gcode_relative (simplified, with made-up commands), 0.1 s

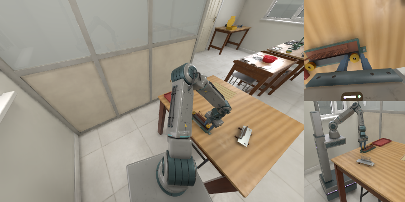R 261 -405 827, 0 0 -100, -100 -6 0, 37. Base. Camera 1 126 1515, 67 -21 -71, -30 -96 0

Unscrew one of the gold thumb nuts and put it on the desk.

G91 G1 X0.0 Y0.0 Z0.0 A0.0 B0.1 C-0.7 S37.2
